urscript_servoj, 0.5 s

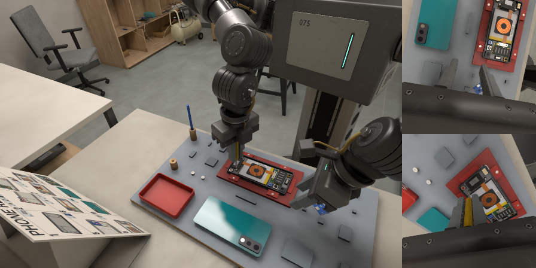R joints 117 -5 -118 85 -62 29 -78, 524 11 91, 0 0 -100, -98 18 0, 14. L joints 103 47 -98 112 -60 12 -94, 526 198 101, 13 -45 -88, -96 -27 0, 42. Torso joints 628. Camera 849 308 552, -45 -61 -65, -74 66 -10
servoj([2.0379, -0.0949, -2.0557, 1.4830, -1.0754, 0.5104, -1.3671]) # right
rq_move(224) # right
servoj([1.8024, 0.8175, -1.7044, 1.9507, -1.0515, 0.2180, -1.6477]) # left
rq_move(158) # left
set_torso([0.628])

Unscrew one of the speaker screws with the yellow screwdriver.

servoj([1.9605, -0.0743, -1.9260, 1.4506, -1.2321, 0.4354, -0.1828]) # right
rq_move(255) # right
servoj([1.7994, 0.8182, -1.7054, 1.9524, -1.0494, 0.2146, -1.6483]) # left
set_torso([0.629])
